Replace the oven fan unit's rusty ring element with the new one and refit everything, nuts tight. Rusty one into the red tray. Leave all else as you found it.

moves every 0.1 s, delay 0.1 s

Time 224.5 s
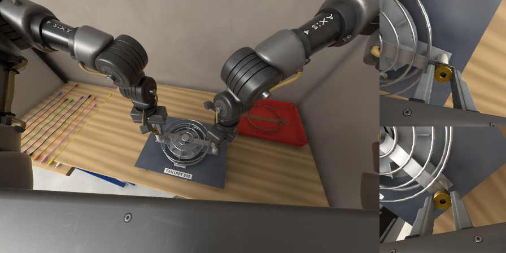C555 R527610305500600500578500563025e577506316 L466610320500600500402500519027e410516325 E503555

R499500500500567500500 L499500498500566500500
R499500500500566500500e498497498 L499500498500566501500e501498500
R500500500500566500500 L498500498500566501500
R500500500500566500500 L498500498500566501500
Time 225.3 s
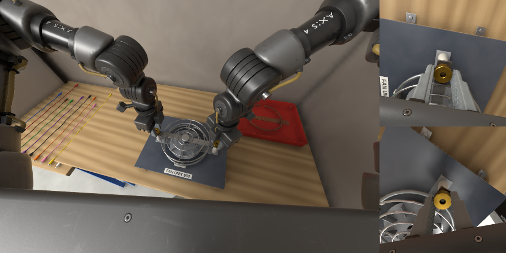C555 R527610305500600500545500411025e576504316 L466610320501600500539500592027e411515325 E503555

R500500500500566500500 L498500500500566501500
R500500500500561500512 L498500500500562501511
R500500500500541500500 L498500500500541501500
R500500500500518500500 L499500500500518501500
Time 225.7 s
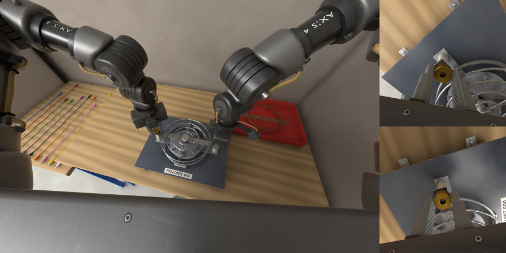C555 R527610305500600500463500407029e576504315 L466610320500600500595500531027e410516325 E503555

hold
R500500500500496500500 L500500500500496500500
R500500500500475500500e499498499 L500500500500475500500e500497499
R500499500500452500500 L500500500500452500500
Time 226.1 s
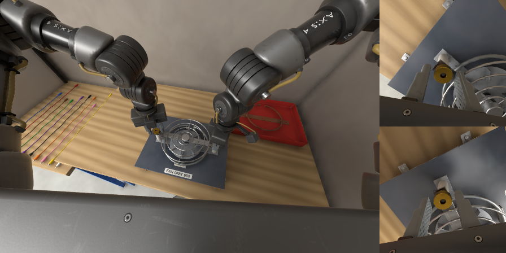C555 R527610305500600500460500408037e576504315 L466610320500600500596500528038e411516325 E503555

R500499500500438500500 L500500499500438500500
R500500499500435500500e500501501 L500500499500434500500e500500500
R500500500500434500500 L500500500500434500500
R500500500500434500500 L500500500500434500500
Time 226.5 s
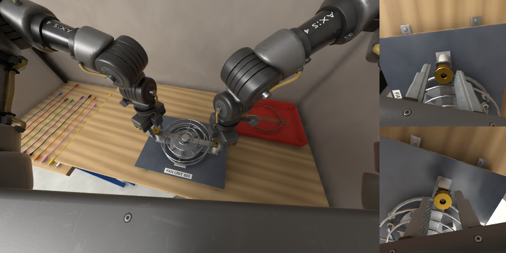C555 R527610305500600500539500408037e576504315 L466610319500600500545500589038e411516325 E503555

R500500500500434500500e500501501 L500500500500434500500e499500500
R500500500500434500500 L500500500500434500500
R500500500501434500500 L500499500500435500500
R500500499500434500500e501502500 L500500499500434500500e500499499
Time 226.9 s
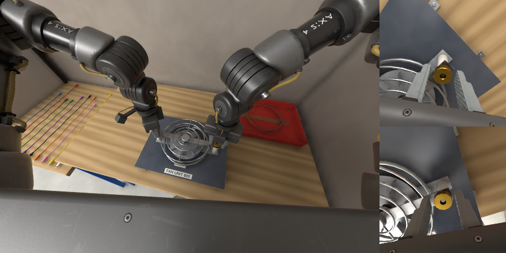C555 R527610305500600500596500473037e576505316 L466611320500600500459500591038e411516325 E503555

R500500500500435500500 L500500500500434500500
R500500500500435500500 L500500500501435500500
R500500500500435500500e501500501 L500499500500435500500e500500500
R500500500500434500500 L500500500500434500500
